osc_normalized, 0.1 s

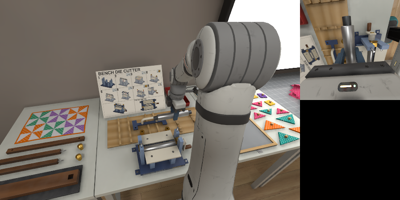R 491 -96 975, 1 -1 -100, -100 -1 -1, 31. Base. Camera 8 132 1500, 76 -16 -63, -21 -98 0

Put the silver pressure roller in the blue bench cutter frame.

[-0.109, 0.102, 0.042, 0.000, 0.000, 0.000, 1.00, 0.000, 0.000, 0.000]
